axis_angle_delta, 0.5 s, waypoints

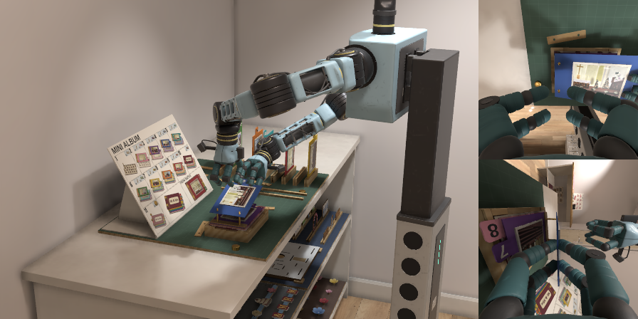R 400 187 944, -15 96 -23, -3 22 97, 0, tips 19 -6 130, 19 5 130, -19 5 130, -19 -6 130. L 379 332 988, 0 0 -100, 16 -99 0, 21, tips 19 18 109, 19 -19 109, -19 -18 109, -19 19 109. Base. Camera -546 1863 1669, 48 -82 -32, -87 -50 0

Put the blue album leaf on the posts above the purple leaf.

right position: 0.0 0.1 -0.9; rotation: -0.86 -0.51 -0.07 0.5; gripper: 0.1; thumb: 0.0 2.1 -1.2; index: 0.0 -3.4 -2.7; middle: 0.0 -3.7 -3.2; ring: 0.0 3.6 -2.8
left position: 0.0 0.0 0.0; thumb: 0.0 0.0 0.0; index: 0.0 0.0 0.0; middle: 0.0 0.0 0.0; ring: 0.0 0.0 0.0
base: 0.0 0.0 0.0
